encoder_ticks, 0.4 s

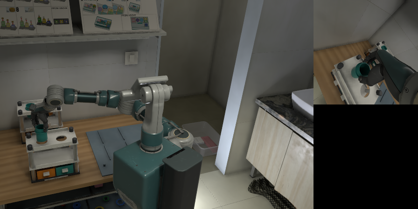R joints 95 9 -84 72 63 -76 55, 661 112 271, 0 1 -100, 98 18 1, 44, tips 16 16 125, 23 74 126, 5 75 126, -10 42 56, -22 42 51. Torso joints 685. Base. Camera -563 638 1092, 61 -64 -47, -70 -72 7
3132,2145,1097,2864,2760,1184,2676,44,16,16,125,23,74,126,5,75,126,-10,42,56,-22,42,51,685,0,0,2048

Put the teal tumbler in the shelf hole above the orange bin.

3125,2130,1090,2837,2758,1185,2661,29,17,31,123,23,66,125,5,66,123,-10,42,57,-21,41,52,685,0,0,2048
